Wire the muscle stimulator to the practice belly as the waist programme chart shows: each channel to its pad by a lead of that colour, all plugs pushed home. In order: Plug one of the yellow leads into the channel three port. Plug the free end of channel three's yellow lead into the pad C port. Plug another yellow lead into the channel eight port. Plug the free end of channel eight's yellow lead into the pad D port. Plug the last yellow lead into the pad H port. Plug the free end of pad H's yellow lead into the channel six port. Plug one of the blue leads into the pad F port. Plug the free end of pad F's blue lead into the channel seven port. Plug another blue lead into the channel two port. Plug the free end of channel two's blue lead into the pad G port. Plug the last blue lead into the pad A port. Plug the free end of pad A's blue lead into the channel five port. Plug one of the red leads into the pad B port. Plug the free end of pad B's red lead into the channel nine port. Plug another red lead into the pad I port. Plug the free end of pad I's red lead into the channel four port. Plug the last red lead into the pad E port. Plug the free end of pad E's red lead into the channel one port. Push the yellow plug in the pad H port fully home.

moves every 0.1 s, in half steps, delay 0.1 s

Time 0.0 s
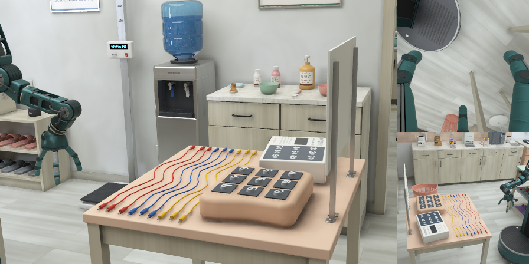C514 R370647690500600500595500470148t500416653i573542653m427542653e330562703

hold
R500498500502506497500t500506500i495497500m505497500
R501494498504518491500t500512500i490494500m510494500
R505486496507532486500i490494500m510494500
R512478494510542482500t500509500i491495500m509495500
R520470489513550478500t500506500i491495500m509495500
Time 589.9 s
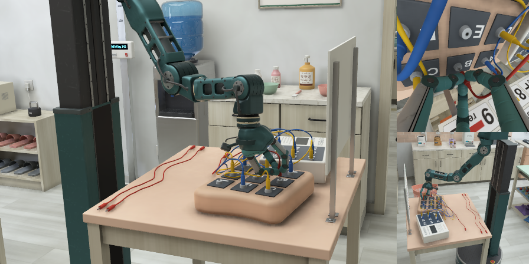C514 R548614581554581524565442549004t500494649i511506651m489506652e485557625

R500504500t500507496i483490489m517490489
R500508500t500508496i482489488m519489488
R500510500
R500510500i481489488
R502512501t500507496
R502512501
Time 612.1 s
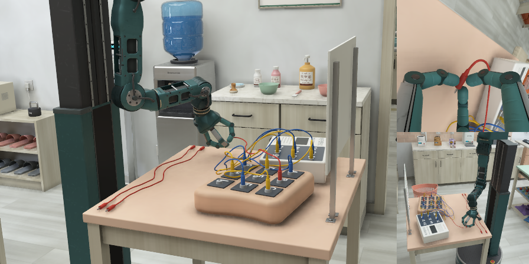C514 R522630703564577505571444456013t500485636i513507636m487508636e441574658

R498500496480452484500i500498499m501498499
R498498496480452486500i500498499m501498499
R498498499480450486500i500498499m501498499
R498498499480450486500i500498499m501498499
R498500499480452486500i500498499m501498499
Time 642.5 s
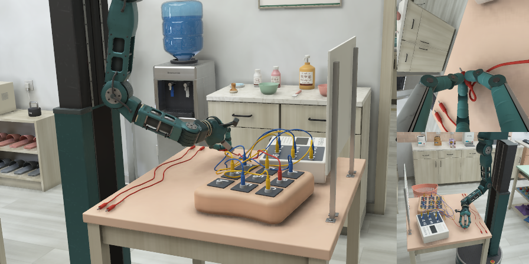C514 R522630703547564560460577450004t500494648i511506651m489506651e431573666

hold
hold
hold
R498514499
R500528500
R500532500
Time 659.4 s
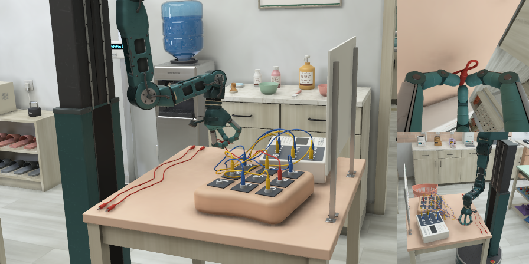C514 R523627702540587530566450557010t500486636i512507636m489506636e452574665

R496500499512552504500i499497498m501498498
R497500501511552505500i499498498m501498499
R499500502510554507500t500503498i499497498m501498499
R500500500508554510500i496498498m503498499
R500498500508552513500
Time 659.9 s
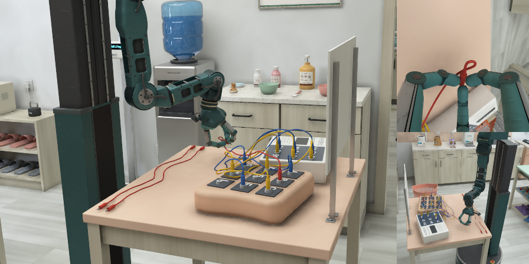C514 R522628701547587516586451514010t500486636i512507636m490506635e452574665

R498498499510550514500t500503498
R498500499510550517500t500504498
R500500500512550521500i496498497
R500500500513548524500
R501502498515546525500
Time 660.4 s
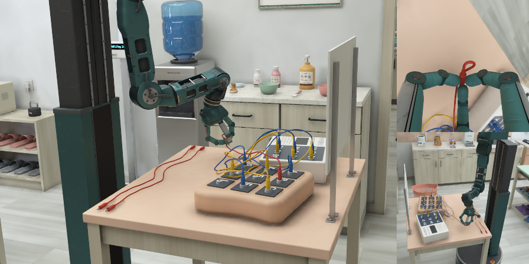C514 R521628701536593505589467469009t500486637i512507636m490506635e456574666

R501500498513546526500
R501500498509546528500
R501500498507546529500
R503502499504546529500
R503502499501546530500
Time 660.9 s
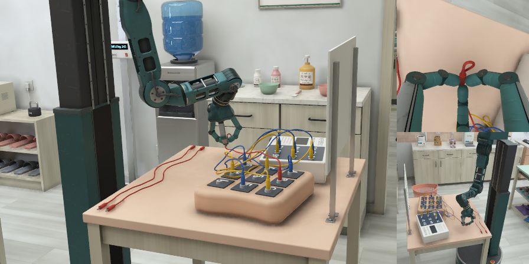C514 R521628701513599502573492432009t500486637i512507636m490506635e464573668

R501502498499548526500
R500502500499548519500
R498502499500552510500
R497504498501554503500
R497504498499554497500
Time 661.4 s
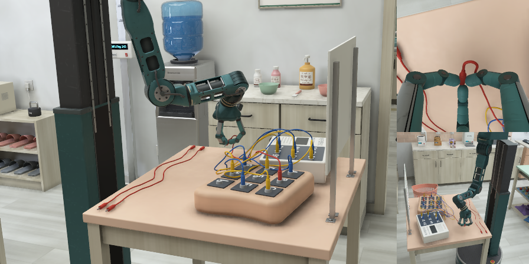C514 R521629700498600500535501406009t500486637i512507636m490506635e464573667

R497504498499554494500
R497504498499554494500
R498506499499554497500
R498506499500554500500
R498504499502554501500
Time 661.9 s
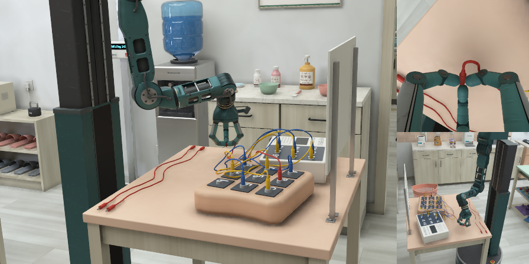C514 R520630700500600500485500401009t500486637i512507636m490506635e454574665

R497506498502554501500
R498506499500554500500
R498508499498554499500
R497510498501554498500
R497512498504554498500
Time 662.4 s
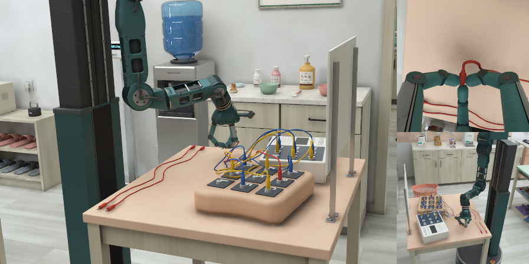C514 R520632700500600500440500420009t500486637i512507636m490506635e447574663

R497514498504552498500
R498514499504546498500
R497512501503534499500
R500506500503518499500
hold
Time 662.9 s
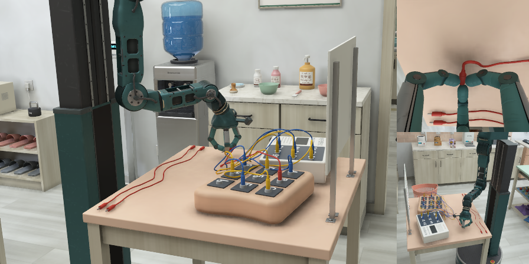C514 R519635699501600504416503446009t500486637i512507636m490506635e444574661

hold
R498512499498498499500
R498524499500496500500
R500526500499496502500
R502520501
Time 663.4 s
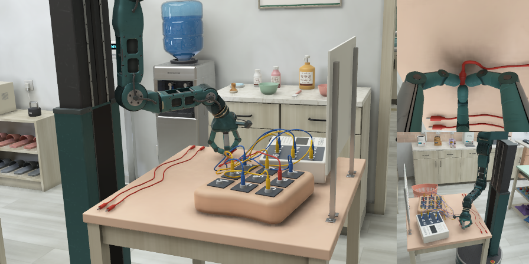C514 R519639699501600503417503445009t500486637i512507636m490506635e444574661

R500514500
R498510499t500503498i497498498
R498508499t500501499i499499499m500500501
Rt500499500i501500500m498501502
Rt500498500i501501500m497502502
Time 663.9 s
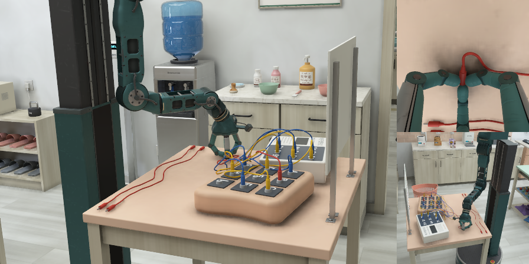C514 R519641699501600503417503444008t500486636i512507636m492505633e444574661

Rt500497500i502501500m496502502
Rt500497500i503502500m495503502
Rt500494500i505503500m492505502
Rm491505503
Rt500498500m491505503
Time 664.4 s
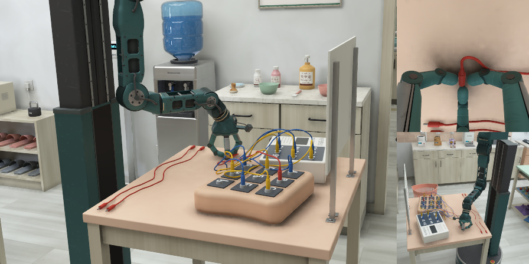C514 R519641699501600503417502444021t500480636i516509636m485509634e444574661

Rm493504503
R500498500m495503503
R500488500m500500501
R500474500m503498499
R500456500
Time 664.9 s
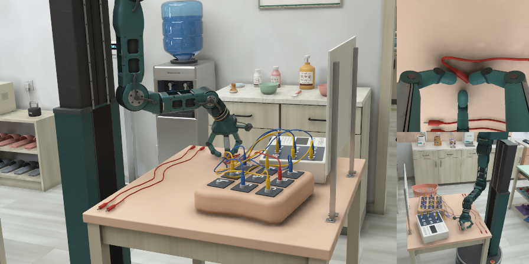C514 R519639699501600503417502444026t500480636i517510636m480512637e444574661

R500446500
R500462500
hold
hold
R502500501
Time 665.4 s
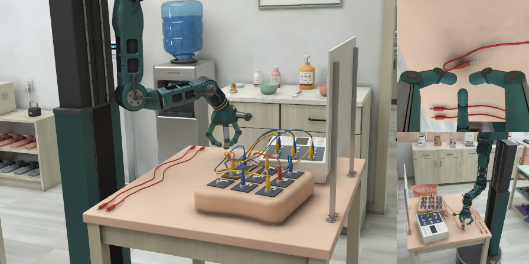C514 R519631699501600503417502444024t500480636i517510636m482510636e444574661

hold
hold
R500496500
R500482500e498482499
R500468500e498466499
R500464500e498458499
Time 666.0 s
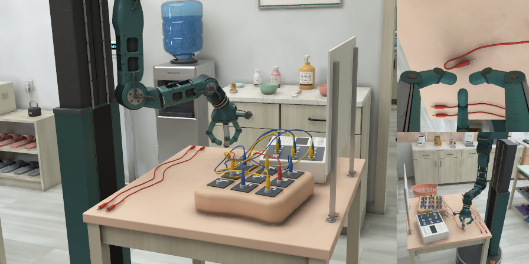C514 R519627699501600503417503444024t500480636i517510636m482510636e444571661

R500472500e500468500
R500486500
R500496500
hold
hold
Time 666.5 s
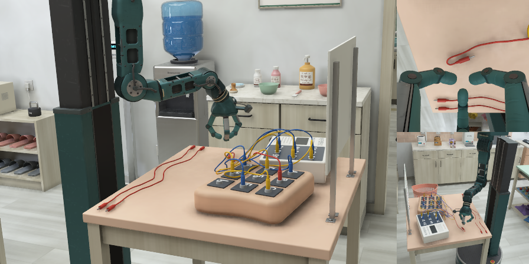C514 R519624699501600503417502444024t500480636i517510636m482510636e444567661

hold
R500502500500480500500i499499500m501499500
R503506499500458500500t500503498i496498498m504498498
R506510499500444500500t500501500i499500500m501500500
R505510496502438501500t500502499i497498499m503498499
R505510496502436501500t500500501i501501501m500500501
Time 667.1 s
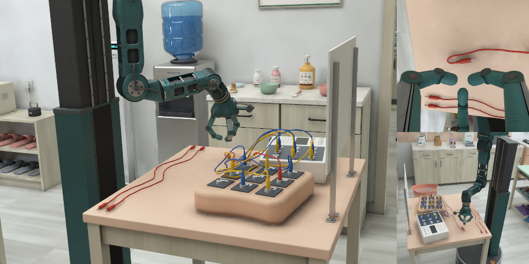C514 R520625699500600503438502422020t500481636i515509635m484509635e447567663

R507510497501434498500
R506510499499434497500
R504510498498434499500
R504510498500434500500
R506510499501434503500
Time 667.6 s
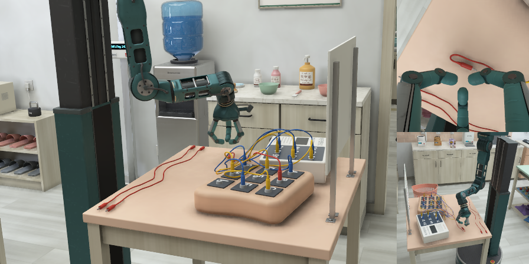C514 R521628698499600502493502400020t500481636i516509636m484509636e457567665

R507510497501434503500
R507510497501434503500
R504510498501436503500
R506510499501436503500
R506510499500436500500
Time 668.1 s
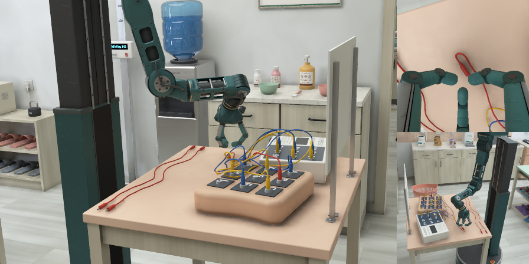C514 R522631698496600502551504414020t500481636i516509636m484509636e471564668

R504510498499434497500
R501510498498436489500
R503508499498438482500
R501508498499440477500
R499508497499440477500
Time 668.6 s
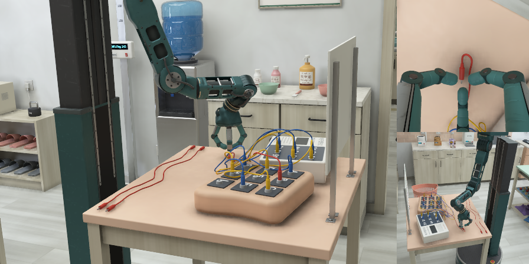C514 R523634697505600500590495457020t500481636i516509636m484509636e473563671

R501510498499444477500
R501508498499454480500
R501504498499472487500
hold
hold
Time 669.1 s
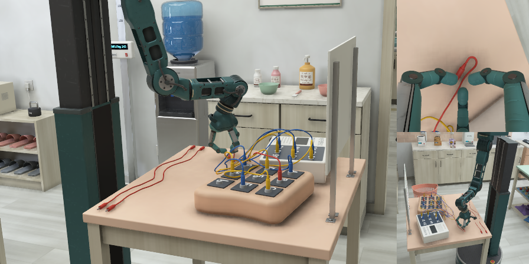C514 R524635697520598504598480494020t500481636i516509636m484509636e468565671

hold
R502514501496504512500
R502524501495504521500
R503524499496502517500
R498518499500502507500
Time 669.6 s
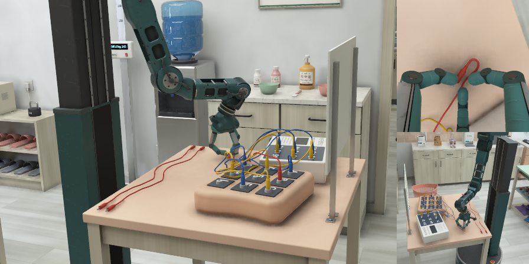C514 R524638697511599502599489493020t500481636i516509636m484509636e475562673

R494512501501506503500
R492506502502512501500
R492504502503518499500
R490504500503522499500m499500500
R492504502503524499500
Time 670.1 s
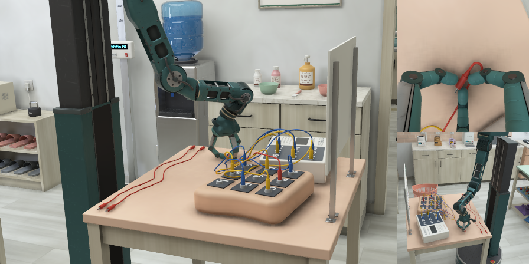C514 R522641697510600502598491483020t500481636i516509636m484509636e474563672

R494502501503522499500
R494506501502516501500
R497508501500508500500t500502500i498499500m502499500
R499508502t500503501i496498500m504498500
hold
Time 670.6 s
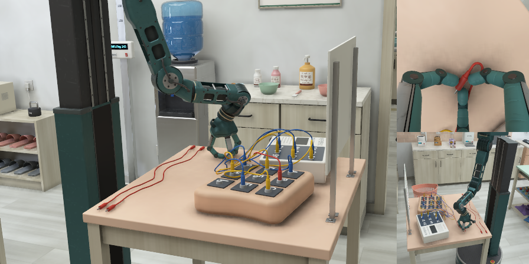C514 R521642698510600501595491469018t500484635i516509636m484509636e472564671

R502506501500500500500t500498502i499500500m501500500
Rt500500501i496498497m503498498
Rt500501500i495497497m505497498
hold
Rm504498498
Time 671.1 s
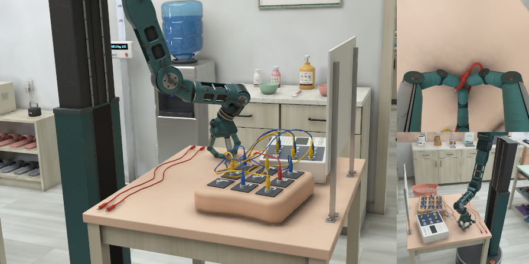C514 R521642698510600501594491468014t500485634i513507635m487508636e472564671

hold
hold
hold
R500502500
R500496500
R500488500
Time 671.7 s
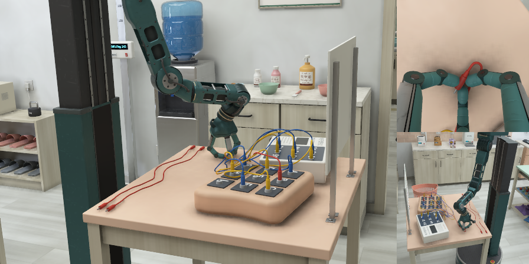C514 R521641698510600501594491468013t500484635i512507635m487507636e472564671

R500476500499500497500
R500460500501500491500t500503498
R497452501500500486500m503498498
R497466501501500488500
Rt500503499
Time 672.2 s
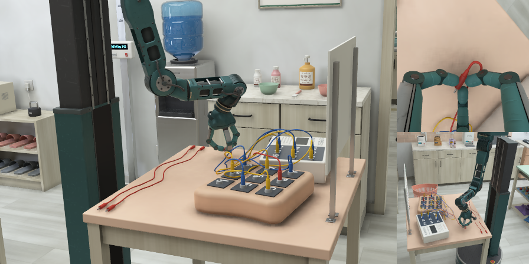C514 R521632698517598502593484468012t500484636i512507635m488507635e465565669

hold
hold
hold
hold
R499498497499496497500
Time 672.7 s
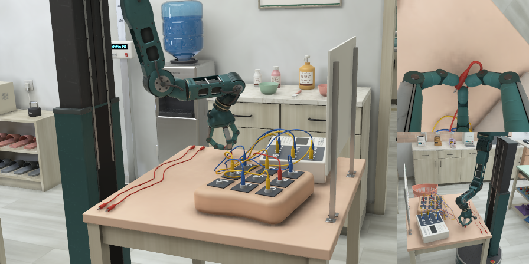C514 R521632698518598502593484468012t500484636i512507635m488507635e465565669

R503492495500482490500
R506484492498468482500
R508480491497458476500
R511478491497454473500
R512478489497452473500
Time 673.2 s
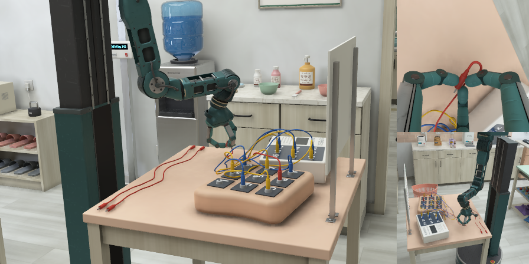C514 R523628696532594508595468496012t500484636i512507635m488507635e460566667

R514478490495450472500
R517480493493450475500
R519484494489450478500
R522486496486450481500
R523488499485448487500
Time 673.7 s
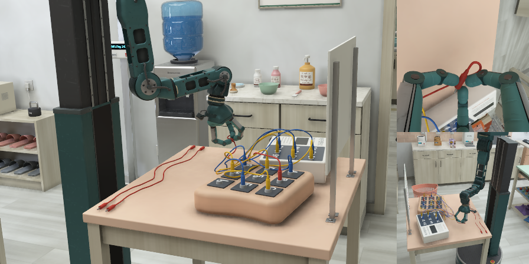C514 R528623694545587520577451540012t500484636i512507635m488507635e454567666

R524488500482448495500
R524492500479448502500
R525494503477450508500
R524496504475452515500
R522496503475454519500
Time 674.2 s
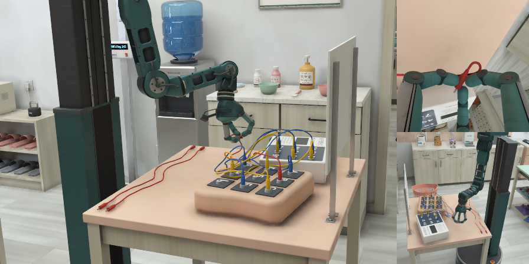C514 R534621695532592522550464579012t500484636i512507635m488507635e464566670

R521498505474456521500
R518500505474456521500
R518502505474454521500
R515504506476452520500
R515506506477452518500
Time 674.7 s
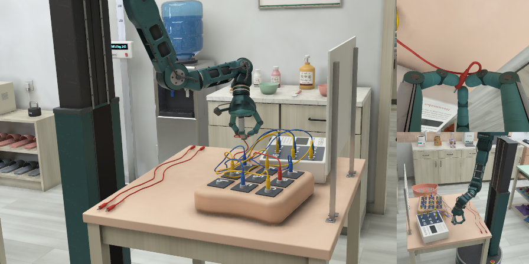C514 R538622695507599507516492598012t500484636i512507635m488507635e479561678

R513508506481450514500
R509510508486448510500
R504514508491446506500
R500518507498446503500
R494522508503446499500
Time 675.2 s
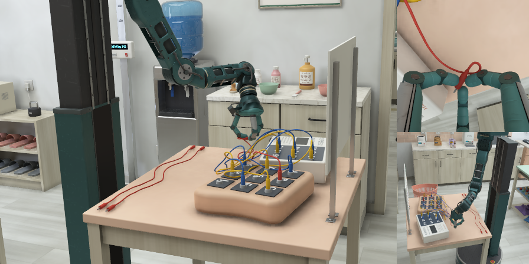C514 R540626697497600497464502593012t500484636i512507635m488507635e480559682

R493522507505444496500
R488522506508444496500
R483524507508446496500
R475526507504446498500
R470528508500446500500
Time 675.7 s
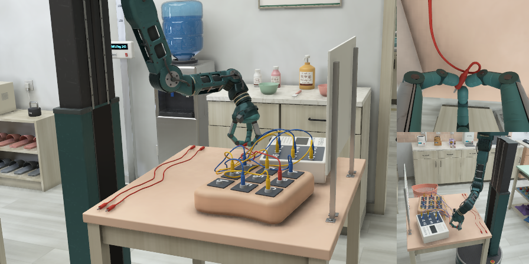C514 R536632699500600500426500567012t500484636i512507635m488507635e468564676

R467528509500452500500
R467528506500462500500
R479518502500478500500
R492506502
hold
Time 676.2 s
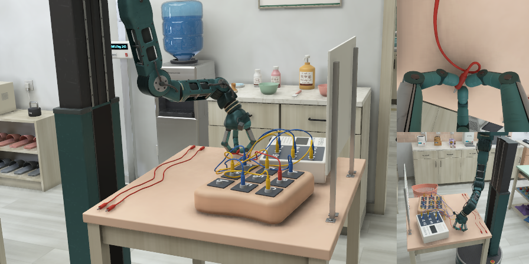C514 R530637701500600500410500544012t500484636i512507635m488507635e461566672

hold
R501510498
R500518500
R500520500
R500516500
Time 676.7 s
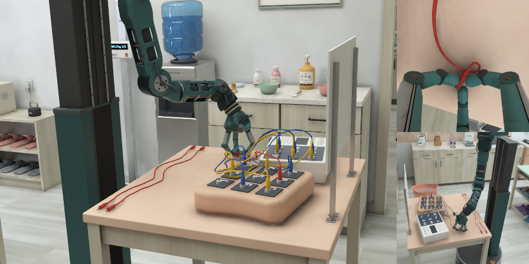C514 R530640701500600500410500544012t500484636i512507635m488507635e462566672

R500510500
R500508500m503499499
Rt500501500i499500500m501499500
Rt500499500i501500500m499500500
Rt500498500i502501500m498501500
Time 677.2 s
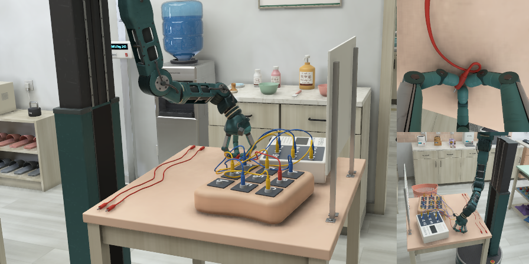C514 R530641701500600500410500544013t500483637i512507635m488507636e462566672

Rt500498500i502501500m498501500
Rt500497500i503502500m497502500
Rt500497500i503502500
Rt500497500
hold
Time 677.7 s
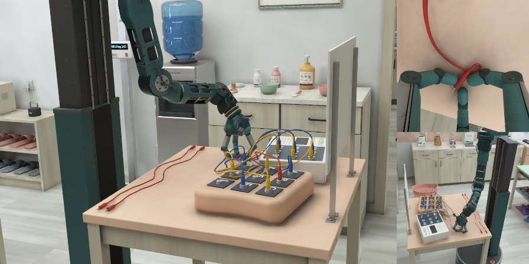C514 R530642701500600500410500544021t500480636i515509635m484509635e462566672

Rt500498500
R500498500t500499500
R500488500t500500501
R500474500t500501500i501501500m499500500
R500454500i501501501
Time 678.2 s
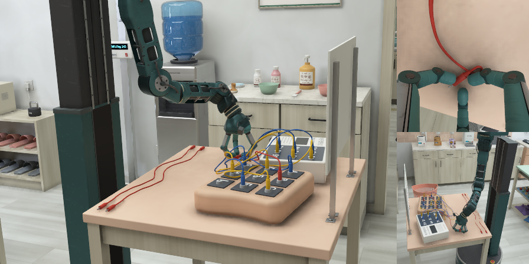C514 R530639701500600500410500544022t500479637i516509635m484509635e462566672

R500444500t500501500m499501501
R500462500i501501501
hold
R500500500
hold
R500496500
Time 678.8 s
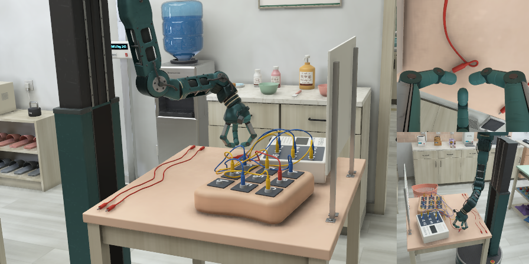C514 R530631701500600500410500544023t500480637i517510636m483510636e461566671

R500476500t500503499i497499499m503498499
R500452500t500502500i499499500m501500500
R502424501t500502499i498499499m502499499
R502404501t500500501i500500501m499501501
R502394501
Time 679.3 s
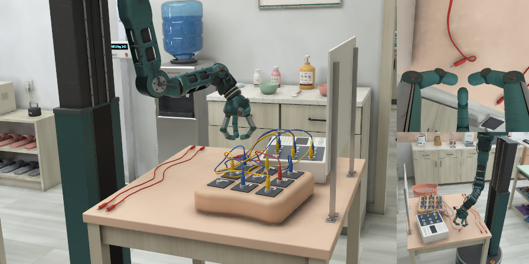C514 R530619701500600500410500544019t500482636i516509636m485509636e461566671

R500396500
R498412499
R498436499
R498466499
R500488500
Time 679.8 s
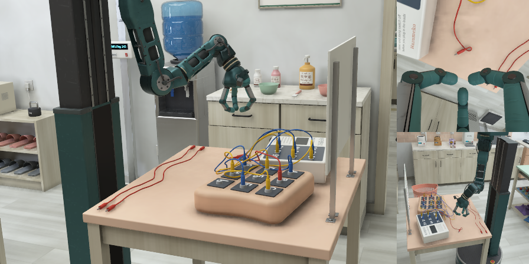C514 R530597701500600500410500544021t500481637i516509637m484509637e464565674

hold
hold
hold
Rt500492506i506504506m494504506
Rt500474515i524514516m476514516
Rt500456517i541524517m459523517
